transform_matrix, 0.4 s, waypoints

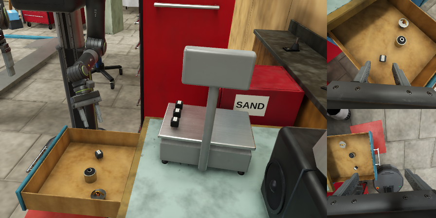R 596 61 444, 0 0 -100, 0 -100 0, 110. L 420 282 160, 40 35 -84, 68 -74 2, 51. Camera 1263 630 754, -86 -6 -51, -9 100 3
right matrix: 1.000 0.001 -0.002 0.596 0.001 -1.000 -0.002 0.061 -0.002 0.002 -1.000 0.444; gripper: 0.110
left matrix: 0.617 0.676 0.403 0.420 0.577 -0.737 0.351 0.282 0.535 0.016 -0.845 0.160; gripper: 0.051

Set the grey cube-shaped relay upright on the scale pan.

right matrix: 1.000 0.001 -0.001 0.596 0.001 -1.000 -0.001 0.061 -0.001 0.001 -1.000 0.444
left matrix: 0.640 0.644 0.418 0.435 0.539 -0.765 0.353 0.285 0.548 -0.001 -0.837 0.079
